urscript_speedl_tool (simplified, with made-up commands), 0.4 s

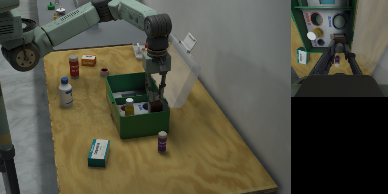R 50 739 1258, 1 100 0, 97 -1 25, 24. Base. Camera 883, 1 51 86, 100 -2 0

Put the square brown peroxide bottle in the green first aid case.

speedl(in_tool([0.000, 0.000, 0.024, 0.00, 0.00, 0.00]), a=5)
rq_move(210)
set_base([0.000, 0.000, 0.000])
